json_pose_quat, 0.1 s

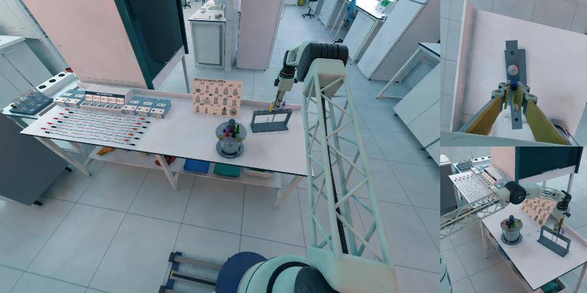R 1108 -16 202, 0 0 -100, -100 -8 0, 17. Base. Camera 55 224 945, 62 11 -78, 18 -98 0
{"arm": {"position": [1.108, -0.016, 0.202], "rotation": [0.000, -0.734, 0.679, -0.001], "gripper": 0.017}, "base": [0.000, 0.000, 0.000]}

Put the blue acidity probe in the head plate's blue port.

{"arm": {"position": [1.108, -0.016, 0.244], "rotation": [0.000, -0.734, 0.679, 0.000], "gripper": 0.000}}
